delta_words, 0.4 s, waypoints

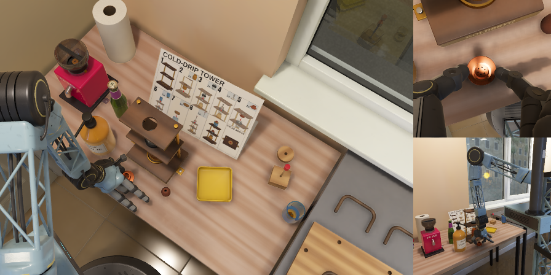R -264 1469 424, 34 92 22, 56 0 -83, 42, tips 0 -34 176, 30 124 158, 0 31 178, -30 122 160. Base. Camera 1505, 3 93 37, 100 -3 0

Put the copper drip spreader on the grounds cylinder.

R right 1 down 2 near 2 tipaway 10 tipright 15 close 1t500502500i500500500m500499500r500503497 B500500500
